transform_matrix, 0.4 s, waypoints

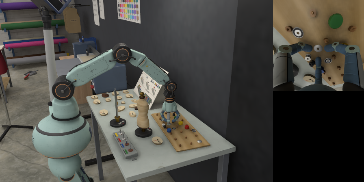R 588 -130 21, -1 0 -100, 43 -90 0, 36, tips 0 -26 133, 23 13 132, -23 13 132. Base. Camera -77 -1394 782, 32 88 -35, 93 -35 -5
matrix: 0.902 0.432 -0.008 0.588 0.432 -0.902 -0.003 -0.130 -0.009 -0.001 -1.000 0.021; gripper: 0.036; thumb: 0.000 -0.026 0.133; index: 0.023 0.013 0.132; middle: -0.023 0.013 0.132
base: 0.000 0.000 0.000

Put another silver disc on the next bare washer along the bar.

matrix: 0.896 0.445 -0.006 0.588 0.445 -0.896 -0.003 -0.130 -0.007 0.000 -1.000 0.008
